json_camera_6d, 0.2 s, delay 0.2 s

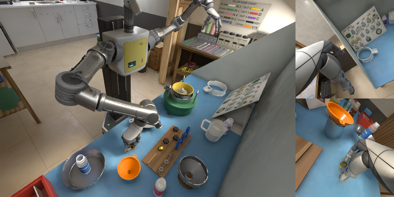R -82 257 732, -6 76 65, -72 42 -55, 9, tips 17 33 123, 19 69 124, 7 48 68, -11 46 60. L 490 -542 1102, -7 76 65, -74 -48 48, 104, tips 9 10 133, 25 -112 135, 7 -113 135, -11 -113 131. Base. Camera 1464, 7 -76 -65
{"right": {"position": [-0.082, 0.257, 0.732], "rotation": [0.690, 0.503, -0.520, -0.721, 0.416, -0.554], "gripper": 0.009, "thumb": [0.017, 0.033, 0.123], "index": [0.019, 0.069, 0.124], "middle": [0.007, 0.048, 0.068], "ring": [-0.011, 0.046, 0.060]}, "left": {"position": [0.490, -0.542, 1.102], "rotation": [-0.672, 0.443, -0.593, -0.737, -0.477, 0.479], "gripper": 0.104, "thumb": [0.009, 0.010, 0.133], "index": [0.025, -0.112, 0.135], "middle": [0.007, -0.113, 0.135], "ring": [-0.011, -0.113, 0.131]}, "base": [0.000, 0.000, 0.000]}

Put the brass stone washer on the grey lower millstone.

{"right": {"position": [-0.080, 0.240, 0.718], "rotation": [0.690, 0.503, -0.520, -0.721, 0.416, -0.554], "gripper": 0.000, "thumb": [0.018, 0.039, 0.121], "index": [0.019, 0.063, 0.121], "middle": [0.007, 0.048, 0.067], "ring": [-0.012, 0.047, 0.060]}, "left": {"position": [0.490, -0.542, 1.102], "rotation": [-0.672, 0.444, -0.592, -0.737, -0.477, 0.480], "gripper": 0.104, "thumb": [0.009, 0.010, 0.133], "index": [0.025, -0.112, 0.135], "middle": [0.007, -0.113, 0.135], "ring": [-0.011, -0.113, 0.131]}, "base": [0.000, 0.000, 0.000]}
